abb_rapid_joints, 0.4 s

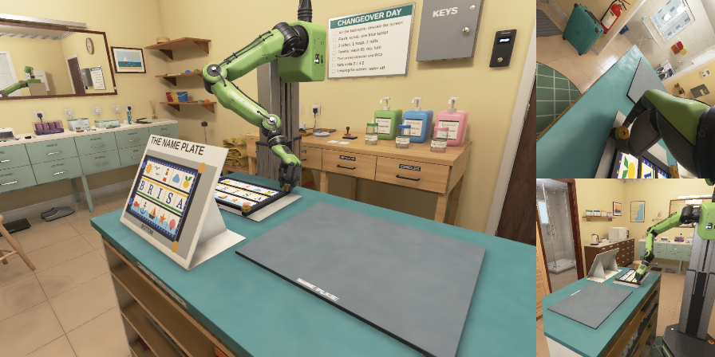R joints -44 60 109 -35 51, 297 -446 36, -1 -26 -96, 100 -4 0, 12, tips 15 27 124, 15 64 125, 7 43 74, -10 40 65. Torso joints 873. Base. Camera 870 -1152 367, -65 69 -32, 74 67 -3
MoveAbsJ [-44.2,59.6,109.4,-35.2,51.1], vmax, fine, tool0;
g_MoveTo 12.0;
Set_thumb [15.0,26.7,124.2];
Set_index [15.1,63.9,125.5];
Set_middle [6.6,43.4,73.7];
Set_ring [-9.7,40.4,65.4];
Set_torso [872.5];
Set_base [0.0,0.0,0.0];

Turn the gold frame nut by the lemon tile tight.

MoveAbsJ [-42.2,57.1,110.2,-40.5,53.4], vmax, fine, tool0;
g_MoveTo 0.0;
Set_thumb [16.0,39.6,121.4];
Set_index [17.0,50.5,121.8];
Set_middle [6.6,43.5,68.3];
Set_ring [-9.7,40.4,61.1];
